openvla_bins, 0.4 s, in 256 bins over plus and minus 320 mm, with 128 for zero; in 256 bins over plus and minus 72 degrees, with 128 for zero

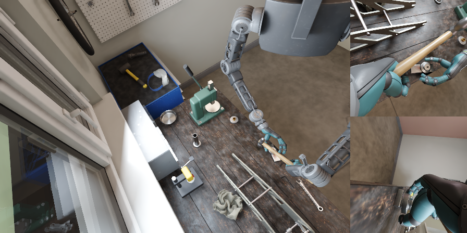R 575 199 1198, -8 100 -1, 93 7 -37, 66, tips 17 15 125, 21 86 125, 4 106 126, -13 107 121. L 630 227 1070, 52 -36 78, 53 -57 -62, 0, tips 7 -66 107, 13 -30 93, 5 -52 68, -8 -35 60. Base. Camera 1243, -20 -52 -83

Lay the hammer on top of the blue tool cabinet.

125 120 115 128 128 128 176 128 128 128 128 128 128 128 128 128 128 128 128 125 120 115 128 128 128 0 128 128 128 128 128 128 128 128 128 128 128 128 128 128 128
